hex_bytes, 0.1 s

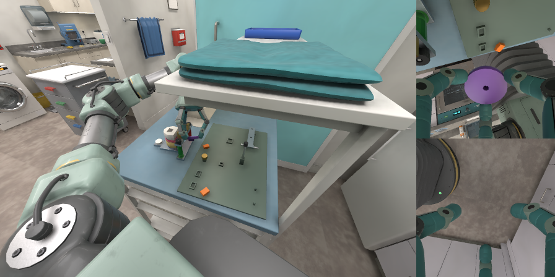R 482 425 -160, 0 100 0, 81 0 -59, 70, tips 0 -43 147, 38 22 147, -37 21 147. L -63 315 390, 5 79 -61, 100 -1 7, 51, tips 0 34 146, 29 -17 146, -29 -17 146. Base. Head 34 40. Camera 482, 0 65 76, 100 0 0

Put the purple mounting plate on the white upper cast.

8008008008008008008138008008008008008008008008008D47067B88599698F4BEC800800800800800800800800800800800800800800
